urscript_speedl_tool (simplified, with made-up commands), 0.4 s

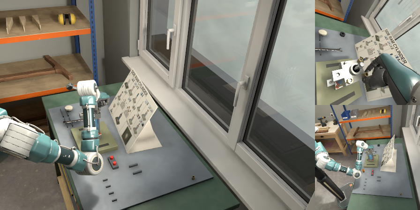R -241 913 1292, 1 100 4, 31 -4 95, 2, tips 15 36 125, 16 60 126, 7 45 70, -10 41 62, -22 41 56. Base. Camera 1920, 3 56 83, 100 -6 0

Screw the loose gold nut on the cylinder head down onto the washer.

speedl(in_tool([0.000, 0.000, 0.000, 0.00, 0.00, 0.00]), a=5)
rq_move(241)
set_thumb([-0.021, -0.003, -0.001])
set_index([0.019, 0.002, -0.001])
set_middle([0.000, 0.000, 0.000])
set_ring([0.000, 0.000, 0.000])
set_little([0.000, 0.000, 0.000])
set_base([0.000, 0.000, 0.000])
